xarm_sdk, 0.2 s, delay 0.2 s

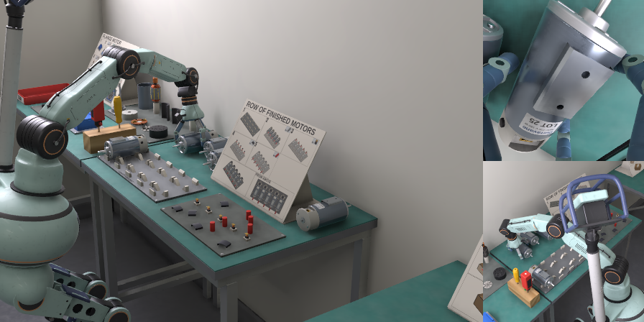R 586 145 827, 0 -26 -97, 1 97 -26, 109, tips 0 -62 147, 54 31 146, -54 32 146. Base. Camera -626 -2040 1722, 51 78 -36, 84 -54 0
arm.set_servo_cartesian([585.8, 145.2, 826.8, -165.2, 0.1, 179.6])
arm.set_gripper_position(649)
arm.move_thumb(0.0, -62.1, 146.8)
arm.move_index(53.8, 31.1, 146.3)
arm.move_middle(-54.0, 31.6, 146.5)
base.move(0.0, 0.0, 0.0)

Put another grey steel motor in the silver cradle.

arm.set_servo_cartesian([586.2, 145.4, 826.8, -165.2, 0.1, 179.6])
arm.set_gripper_position(502)
arm.move_thumb(0.0, -51.2, 146.8)
arm.move_index(42.0, 23.7, 146.2)
arm.move_middle(-43.0, 24.6, 146.4)
